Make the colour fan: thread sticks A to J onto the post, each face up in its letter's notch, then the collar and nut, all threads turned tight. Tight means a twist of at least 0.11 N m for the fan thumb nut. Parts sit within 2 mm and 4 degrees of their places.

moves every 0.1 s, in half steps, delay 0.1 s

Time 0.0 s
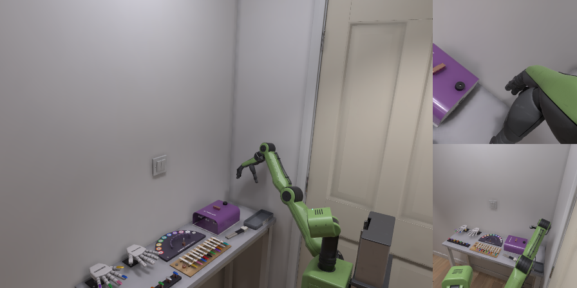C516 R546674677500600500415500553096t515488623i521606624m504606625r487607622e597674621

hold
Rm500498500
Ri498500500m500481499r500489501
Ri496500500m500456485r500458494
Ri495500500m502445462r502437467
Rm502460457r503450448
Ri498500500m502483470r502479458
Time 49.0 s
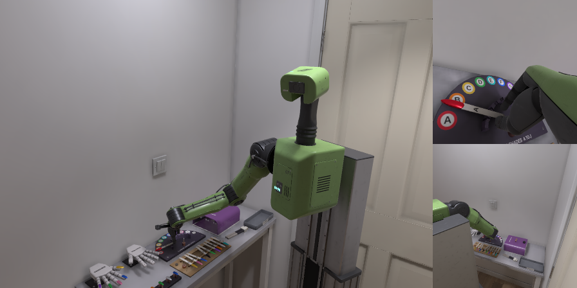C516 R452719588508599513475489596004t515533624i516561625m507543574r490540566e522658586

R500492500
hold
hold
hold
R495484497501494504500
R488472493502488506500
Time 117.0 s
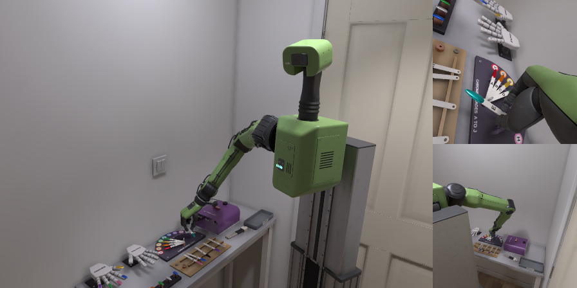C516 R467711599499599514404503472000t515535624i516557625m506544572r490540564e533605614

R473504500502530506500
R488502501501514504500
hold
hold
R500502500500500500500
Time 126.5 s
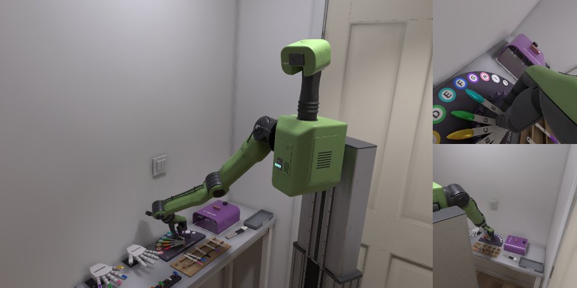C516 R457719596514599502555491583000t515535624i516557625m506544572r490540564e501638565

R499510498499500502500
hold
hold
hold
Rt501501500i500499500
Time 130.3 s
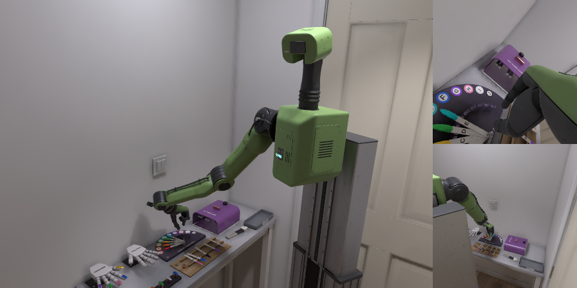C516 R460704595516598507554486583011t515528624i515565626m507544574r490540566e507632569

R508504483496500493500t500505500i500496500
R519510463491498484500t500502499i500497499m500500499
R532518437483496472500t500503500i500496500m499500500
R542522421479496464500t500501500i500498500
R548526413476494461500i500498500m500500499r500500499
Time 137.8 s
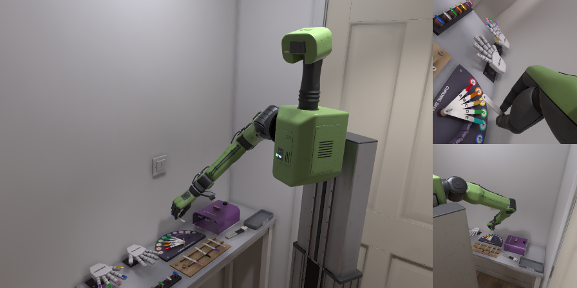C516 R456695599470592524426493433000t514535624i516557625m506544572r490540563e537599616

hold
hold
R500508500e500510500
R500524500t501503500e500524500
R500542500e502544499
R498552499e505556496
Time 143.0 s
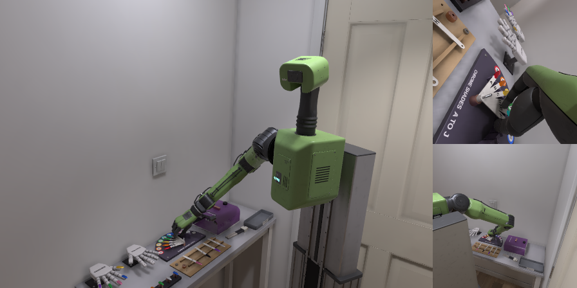C516 R457721599465591524427489433011t515528625i515565626m507544574r490540566e541627613

R500486500499500496500
R498480501500500494500
R498476501500500494500
R498474499502498491500
R499476498502498491500
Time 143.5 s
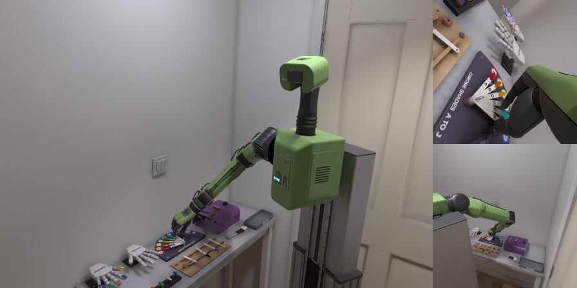C516 R456716600469592524426493433011t515528624i515565626m507544574r490540566e538622615

R499482498500500494500
R499488498501500496500
R500494500
hold
hold
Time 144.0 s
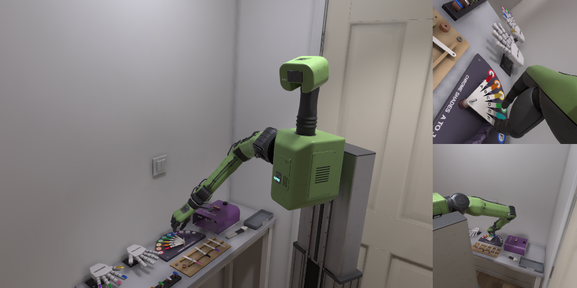C516 R456713599473593525426497432011t515528624i515565626m507544574r490540566e533614618

hold
R500490500e500490500
R500474500e500474500
R502456499e496456501
R501448498e494446502
R502446499e494444502
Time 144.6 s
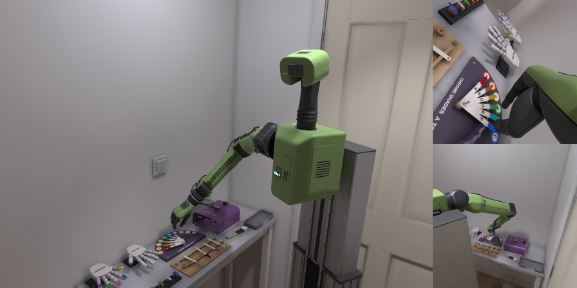C516 R456705599473593525426497432011t515528624i515565626m507544574r490540566e533606618

R502454499e500454500
R502466499e506468498
R502484499e506486498
hold
hold
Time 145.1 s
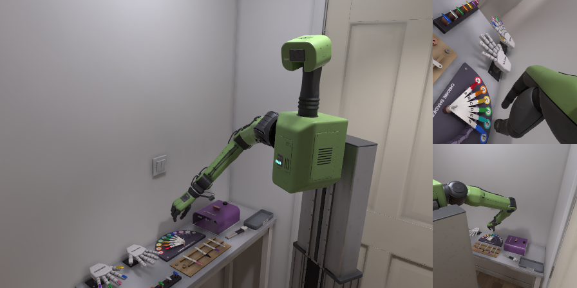C516 R457698599473593525426497432011t515528624i515565626m507544574r490540566e534599617

hold
hold
B500500499
B500500489
B500500472
R501500502 B500500453
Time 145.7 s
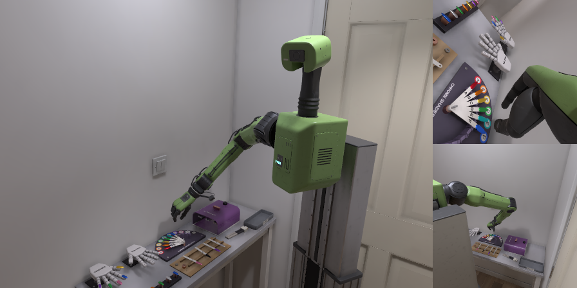C516 R458698601474593525425497434011t515528624i515565626m507544574r490540566e537600619

R503500503 B500500443
R503500503 B500500444
B500500455
B500500473
hold
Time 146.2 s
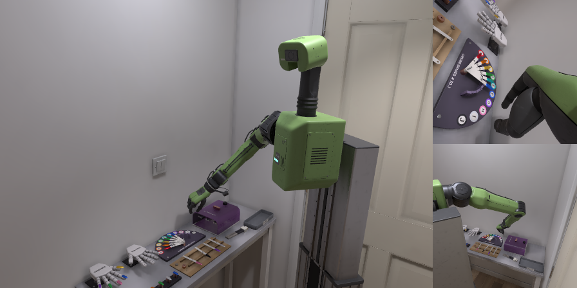C516 R477698623478593529415496448012t515528624i515565626m507544574r490540566e557600625

R497498497
hold
hold
R502500499
hold
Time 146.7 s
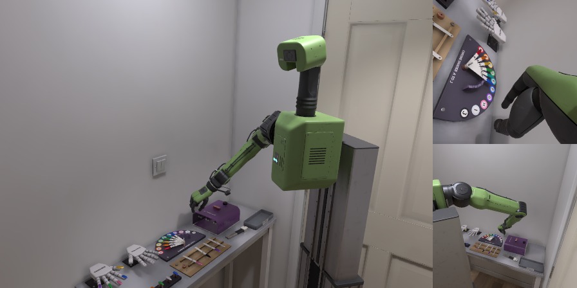C516 R477698623479593529414497449012t515528624i515565626m507544574r490540566e557599625

hold
hold
R500506494498512499500t500504500i500495500
R503510489494528500500
R505516480487548500500t500504500
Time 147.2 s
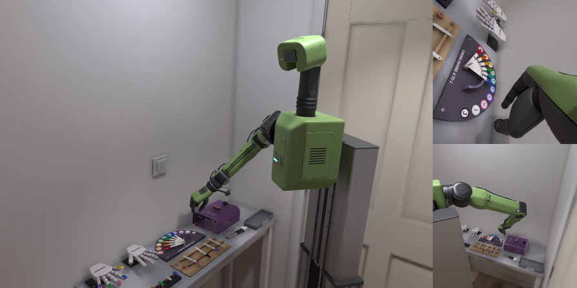C516 R478698622480593530413496451010t515529624i515564626m507544574r490540566e557600625

R505520474483564499500i500497499m500500499r500500499
R508522471483572499500i500500499m499500500r501500500
R508520471483572499500i500501500r500500501
R511518472483572499500r500500501
R511518472483572499500
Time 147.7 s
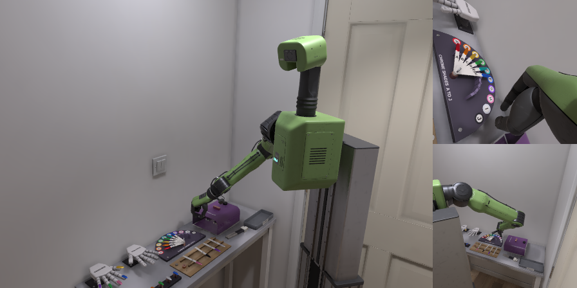C516 R480704616496597523400494505004t515533624i516560625m506544574r490540566e563613619

R513516471485572498500
R513514473487572498500
R515512473489574497500
R515510473489574497500
R517506472491572496500
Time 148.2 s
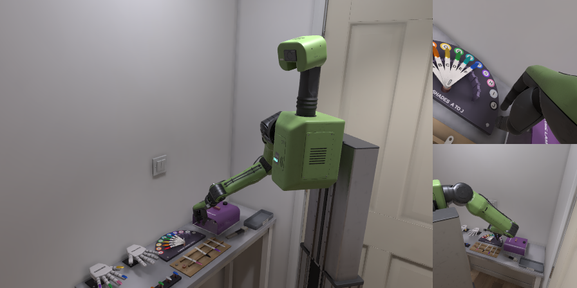C516 R484708608507599508425500566005t515533624i516561625m506544574r490540566e565629607

R520504469494574493500
R523504466495574491500
R525504464497574490500
R529506463501574489500
R530510460502572487500
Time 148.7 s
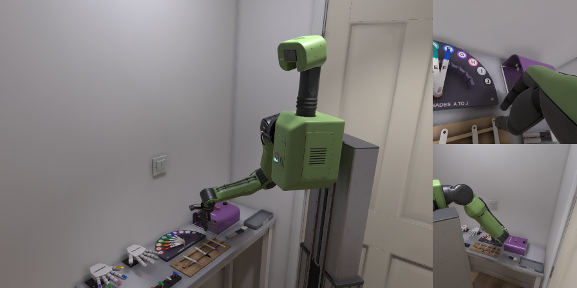C516 R489709599513599495483507598005t515533624i516561625m506544574r490540566e558641593

R532518459506572484500
R529528463509572481500
R521538471513568480500
R513542480515558479500
R507534488512542484500
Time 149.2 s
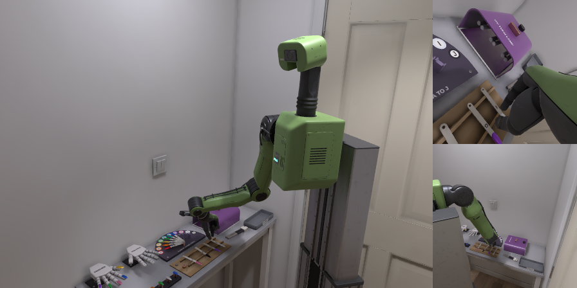C516 R497715589522597490547498588005t515533624i516561625m506544574r490540566e545648577

R503520495508524491500
R502508499503510497500
hold
R501500502500500500500
hold
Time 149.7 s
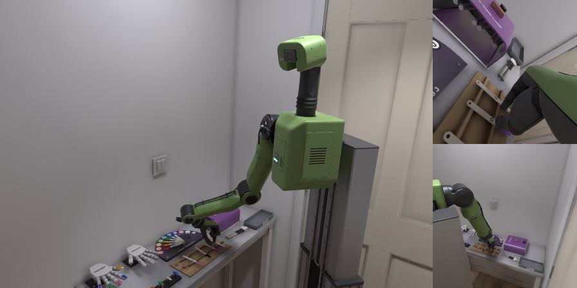C516 R498720587528596491564488576005t515533624i516561625m506544574r490540566e537649572

hold
R495508497498500501500
R492516494496500501500
R494518493
R497518497498500501500
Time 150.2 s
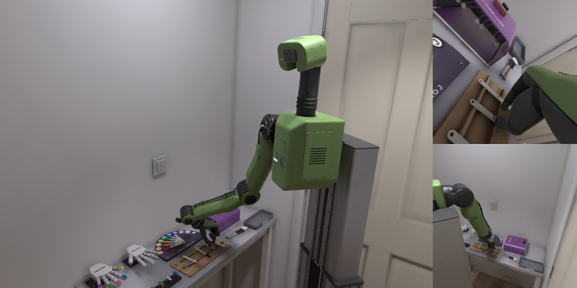C516 R497722587527596490564489576005t515533624i516561625m506544574r490540566e535649571

R499516498498500501500
R500512500
R500506500
R502506499
hold
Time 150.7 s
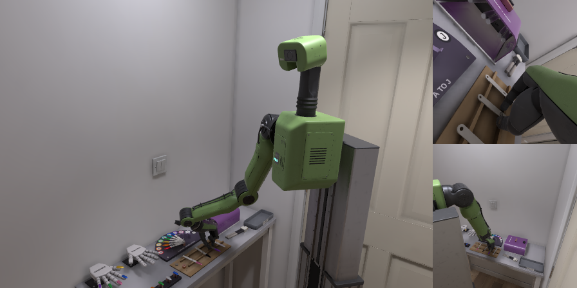C516 R496725586527596489564491576003t514534624i516561625m506544574r490540566e533648570

Rt502498501
Rt503497502
hold
Rt503500501i500496500
Rt502503501i500495500
Rt502503501i501495500
Rt502504500i501494500
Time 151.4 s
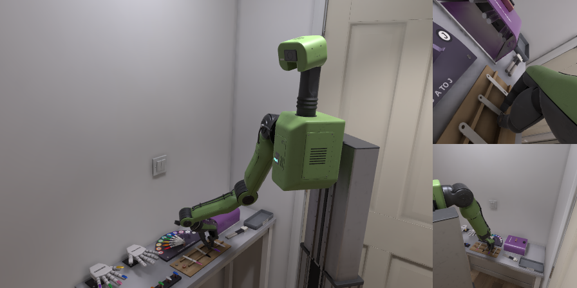C516 R496725586527596489564491576000t513537624i516558626m506544574r490540566e533648570

Rt502501499i500497499r500500499
Rm501500498r500500498
hold
Rr500500498
hold
